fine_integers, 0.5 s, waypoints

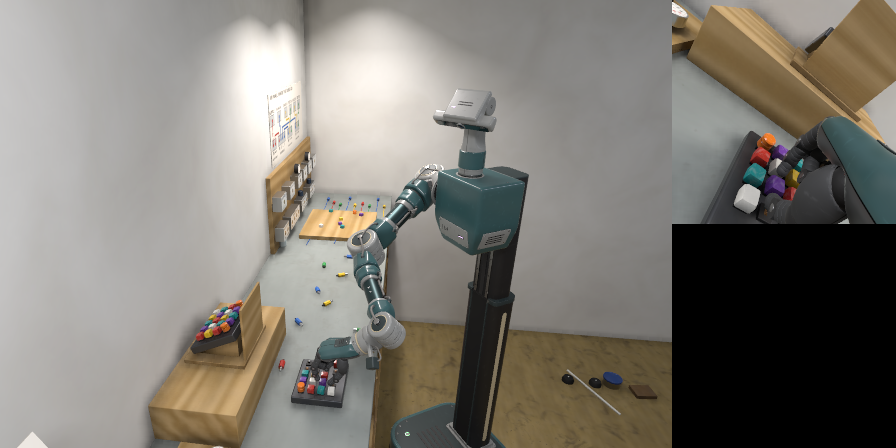R 589 158 48, 23 -16 -96, 81 -52 28, 10, tips 15 28 123, 16 63 124, 6 43 71, -10 39 63, -22 40 57. Base. Camera 927 1015 866, -37 -85 -39, -92 40 0
58883,15776,4794,25297,13792,1882,979,1529,2830,12324,1588,6294,12396,645,4325,7139,-974,3925,6316,-2188,4046,5697,0,0,0

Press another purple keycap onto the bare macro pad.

58919,15742,4691,25296,13783,1875,2178,1434,1832,12465,1426,6692,12538,647,4333,7455,-976,4043,6639,-2097,3944,5991,-5,-7,-2
